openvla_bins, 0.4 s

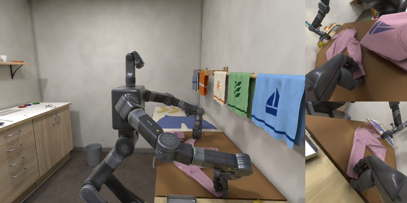R 319 426 858, 1 98 18, -25 -17 95, 30, tips 15 25 124, 21 69 126, 4 69 125, -13 70 121, -28 72 110. L 359 303 1548, 0 99 15, 40 -13 91, 30, tips 15 -24 124, 21 -70 125, 4 -69 125, -12 -70 121, -28 -73 109. Base. Camera 1390, -1 -98 -18

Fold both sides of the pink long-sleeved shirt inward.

128 129 128 127 126 128 80 128 128 128 128 128 128 128 128 128 128 128 128 128 128 128 128 129 129 128 128 128 80 128 128 128 128 128 128 128 128 128 128 128 128 128 128 128 128 128 128
